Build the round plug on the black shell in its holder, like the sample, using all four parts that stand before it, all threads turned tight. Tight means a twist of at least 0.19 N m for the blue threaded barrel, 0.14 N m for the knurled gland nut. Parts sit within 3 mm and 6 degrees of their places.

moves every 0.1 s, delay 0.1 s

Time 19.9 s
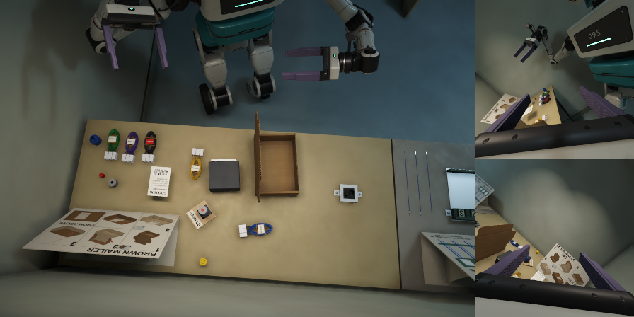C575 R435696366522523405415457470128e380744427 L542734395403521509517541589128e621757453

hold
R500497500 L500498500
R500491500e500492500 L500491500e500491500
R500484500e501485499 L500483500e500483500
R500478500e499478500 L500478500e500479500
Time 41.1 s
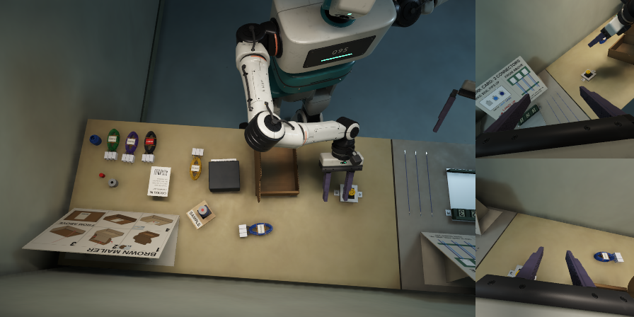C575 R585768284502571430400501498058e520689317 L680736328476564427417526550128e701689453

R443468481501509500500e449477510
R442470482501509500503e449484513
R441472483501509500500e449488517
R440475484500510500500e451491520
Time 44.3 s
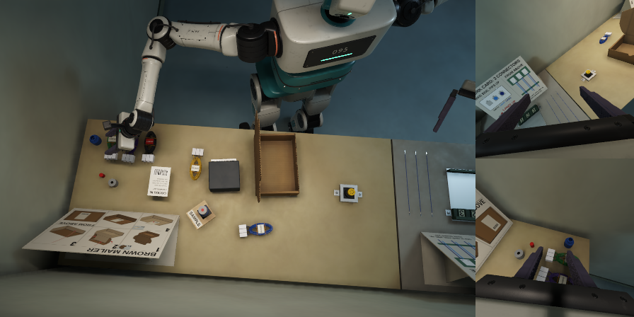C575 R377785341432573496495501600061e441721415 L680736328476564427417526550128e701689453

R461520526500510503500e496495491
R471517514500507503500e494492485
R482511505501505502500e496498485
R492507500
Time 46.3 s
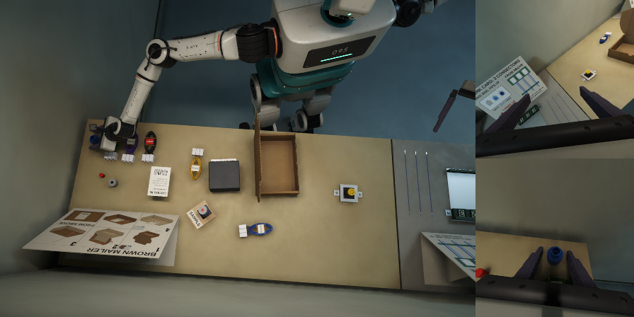C575 R353810352428569507510500599061e440728400 L680736328476564427417526550128e701689453

R500500500500500499460
R499500500500500500460
hold
R500500499500500500460
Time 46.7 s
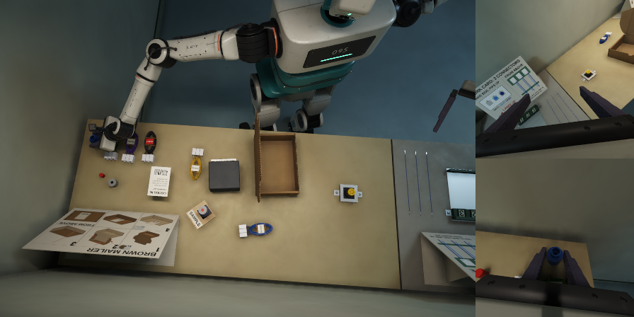C575 R352810352429570507510500599037e440727400 L680736328476564427417526550128e701689453

R500500499500500500490
R500500500499500500490
R500500500499500500490
hold
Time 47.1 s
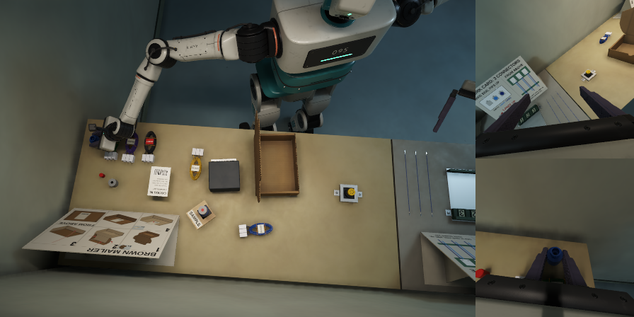C575 R352810352429570507510501599037e440727400 L680736328476564427417526550128e701689453

hold
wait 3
R501490500500499500500
R503479498500498500500
R514469488500496499500
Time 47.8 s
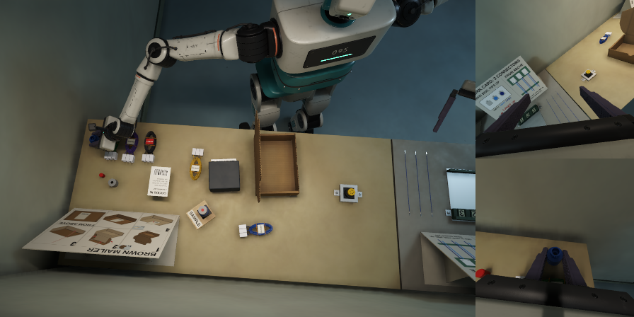C575 R352809352429570506510501600037e440726402 L680736328476564427417526550128e701689453

R526463477500494498500e499488515
R537466468500493498500e500492510
R543472462499493498500e497487500
R546477459499493498500e495483492
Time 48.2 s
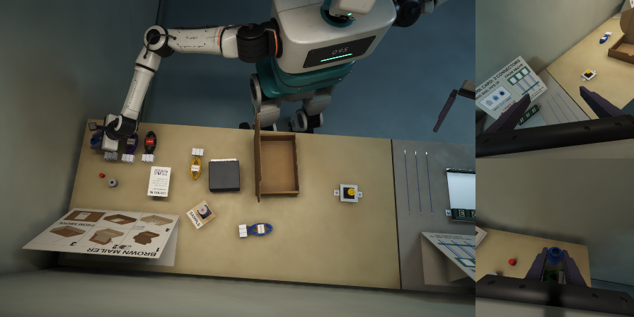C575 R363794343430571500501501600037e439721408 L680736328476564427417526550128e701689453

R548480458499493498500e496489488
R549482458499492498500e497495485
R550483458499492498500
R550483459499492498500
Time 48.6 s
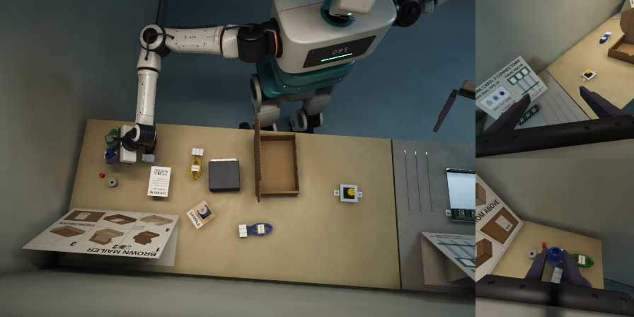C575 R387783323433573490488503599037e437715401 L680736328476564427417526550128e701689453

R551483460500491498500
R552483462500490498500e499496473
R552482464499490498500
R553481465499490498500
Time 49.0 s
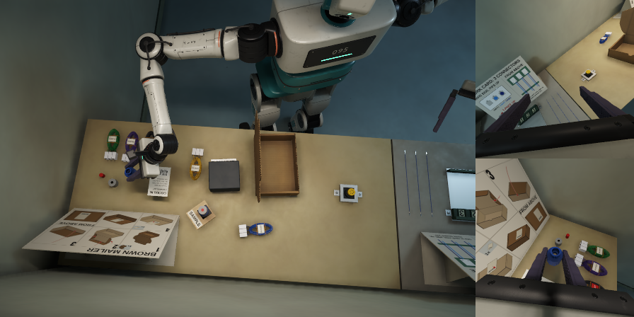C575 R410776305437575480474504596037e436712390 L680736328476564427417526550128e701689453

R555481467500489499500
R556481469500488499500
R556480470499487498500
R556479471499487498500
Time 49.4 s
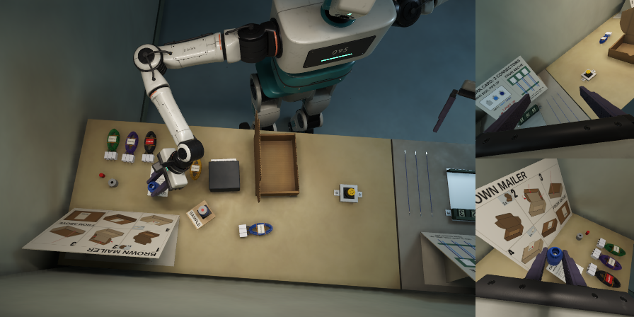C575 R432768292441575470460505591037e437708379 L680736328476564427417526550128e701689453

R557479473499487499500
R559479474499486500500
R559479476499485500500
R560480479499485500500e516480469
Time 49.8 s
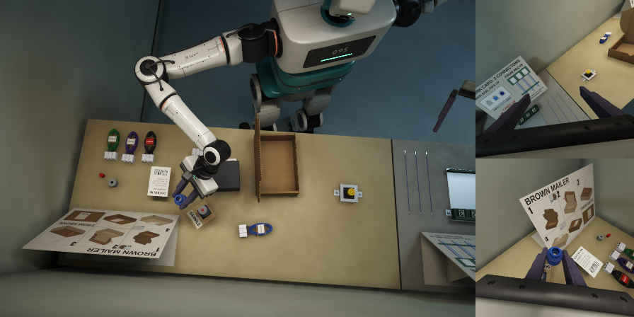C575 R457759280450575458442507581037e441702364 L680736328476564427417526550128e701689453

R561482480499485501500
R562482482499485501500
R564485486499485501500
R565487489499485502500
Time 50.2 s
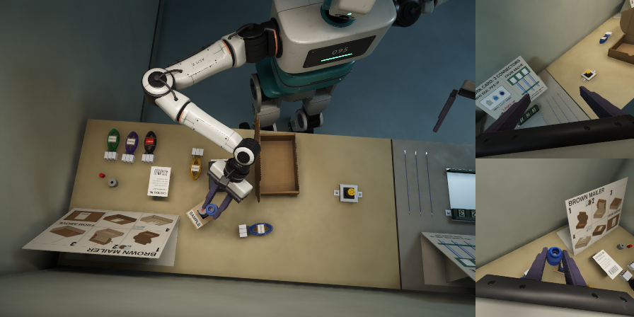C575 R485750271460574446425507566037e450693350 L680736328476564427417526550128e701689453

R565489492499486502500e532480470
R566491497499486502500
R566495503500486502500
R565502508500486502500
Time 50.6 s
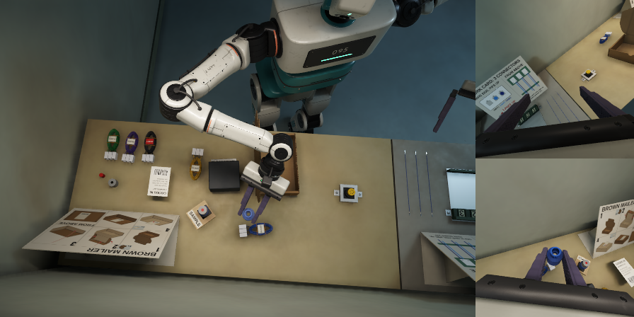C575 R514745268470572437412505548037e465685336 L680736328476564427417526550128e701689453

R564507512500486502500e539492478
R562513517500487501500e541495480
R560518521500488501500e542501481
R558522523501488501500e543505483
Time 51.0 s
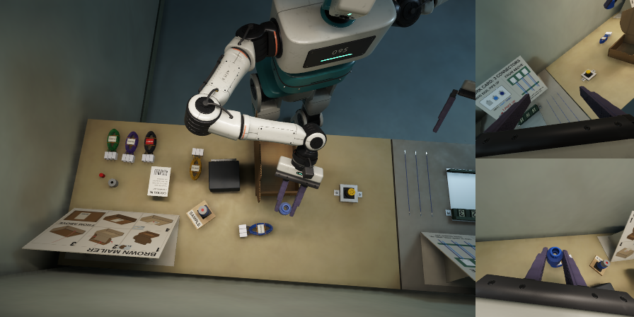C575 R546749274482571432404501527037e488683323 L680736328476564427417526550128e701689453

R556525525501488500500e543510485
R554527527501489500500e545512488
R553529529500489500500e547510491
R551531529500489499500e547512495
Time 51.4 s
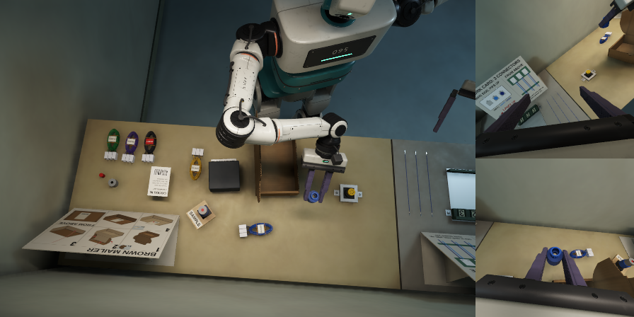C575 R568759284492572431401500512037e504686318 L680736328476564427417526550128e701689453

R549532530500490499500e547517498
R549533530500490500500e547522501
R548534529500489500500e546525505
R547535529500489499500e542525508
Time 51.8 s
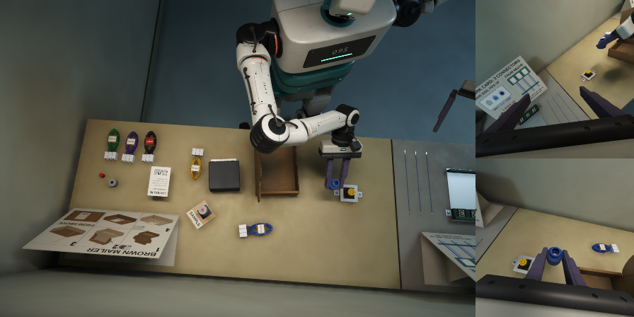C575 R590773298503571430400500496037e526694317 L680736328476564427417526550128e701689453

R544535527499489499500
R533531520499490499500
R522526513499492499500
R511518506499495499500
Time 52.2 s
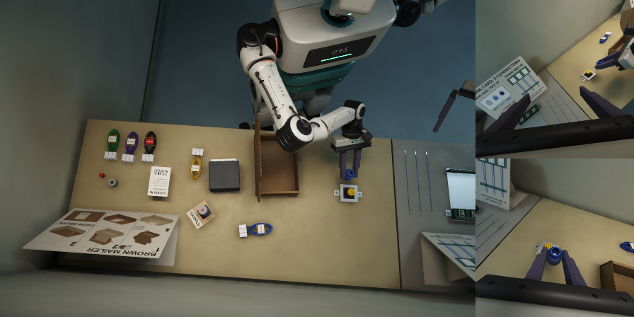C575 R609788309514570430402500480037e543705322 L680736328476564427417526550128e701689453

R503510502499497500500
R499504500
R499501500
hold
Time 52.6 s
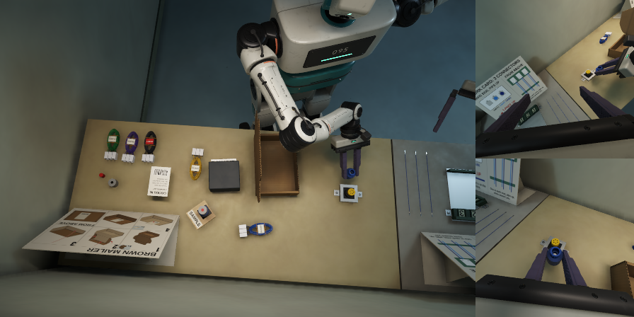C575 R612794311518569430403500475037e545709323 L680736328476564427417526550128e701689453

hold
R500500499
R500500498501500500500
hold
hold
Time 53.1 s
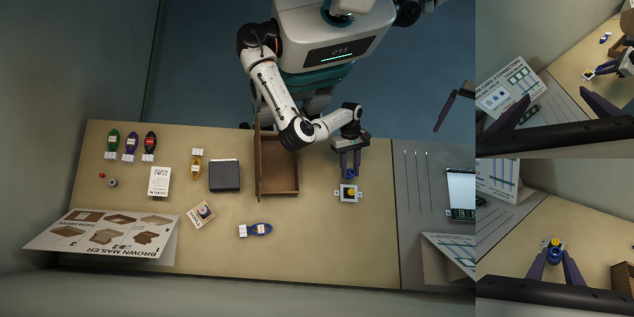C575 R612794310518570431403500475037e545709323 L680736328476564427417526550128e701689453

hold
R502500492
R504501484
R505502478
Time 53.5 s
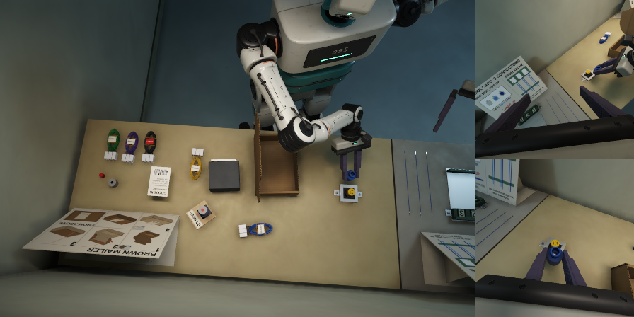C575 R613794307517570431403500475037e544709322 L680736328476564427417526550128e701689453

R506503477
R506503477e498497499
R506503478499499499500
R505505485
